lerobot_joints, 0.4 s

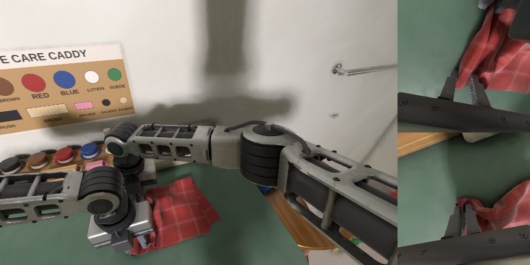R joints 74 -7 -91 57 77 -80 -120, 465 95 798, 0 4 -100, 9 -100 -4, 9. L joints 75 37 -100 117 71 -75 89, 344 94 793, 1 -6 -100, 9 -99 6, 26. Torso joints 377. Base. Head -10 37. Camera 125 -15 1265, 79 -14 -60, -17 -98 0
{"right_j1.pos": 74.0, "right_j2.pos": -7.5, "right_j3.pos": -91.3, "right_j4.pos": 56.9, "right_j5.pos": 77.3, "right_j6.pos": -80.2, "right_j7.pos": -119.7, "right_grip.pos": 9, "left_j1.pos": 75.3, "left_j2.pos": 36.5, "left_j3.pos": -100.3, "left_j4.pos": 116.8, "left_j5.pos": 70.6, "left_j6.pos": -75.1, "left_j7.pos": 88.6, "left_grip.pos": 24, "t1.pos": 377.4, "forward.pos": 0.0, "left.pos": 0.0, "turn_left.pos": 0.0, "pan.pos": -9.9, "tilt.pos": 37.1}

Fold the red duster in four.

{"right_j1.pos": 74.0, "right_j2.pos": -7.5, "right_j3.pos": -91.3, "right_j4.pos": 56.7, "right_j5.pos": 77.3, "right_j6.pos": -80.2, "right_j7.pos": -120.0, "right_grip.pos": 5, "left_j1.pos": 74.4, "left_j2.pos": 36.3, "left_j3.pos": -100.4, "left_j4.pos": 116.3, "left_j5.pos": 70.0, "left_j6.pos": -73.6, "left_j7.pos": 88.5, "left_grip.pos": 18, "t1.pos": 376.8, "forward.pos": 0.1, "left.pos": 0.0, "turn_left.pos": 0.0, "pan.pos": -9.9, "tilt.pos": 37.0}
